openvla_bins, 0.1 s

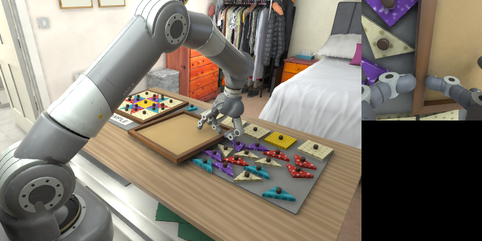R 165 53 995, -10 84 54, -68 -45 58, 12, tips 0 -20 158, 30 95 176, 0 15 161, -30 95 176. Base. Camera 533, -1 -90 -44

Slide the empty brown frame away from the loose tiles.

127 128 129 129 127 128 0 128 128 128 128 128 128 128 128 128 128 128 128 128 128 128
